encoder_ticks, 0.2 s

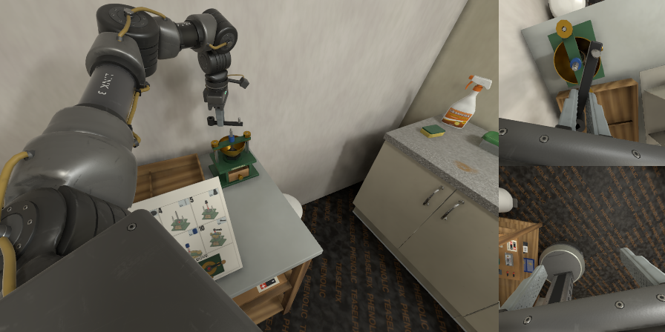R joints 128 43 -125 102 -77 25 143, 515 -368 1165, 0 0 -100, 0 -100 0, 110. L joints 113 52 -127 62 -80 21 45, 549 582 1090, 0 0 -100, -80 -60 0, 14. Torso joints 826. Base. Head 42 44. Camera 112 54 1526, 53 48 -69, 67 -74 0
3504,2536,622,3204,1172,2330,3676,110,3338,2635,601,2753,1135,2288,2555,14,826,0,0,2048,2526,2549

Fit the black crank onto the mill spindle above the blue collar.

3505,2535,622,3206,1171,2330,3679,110,3340,2639,601,2754,1135,2287,2553,0,826,0,0,2026,2526,2549
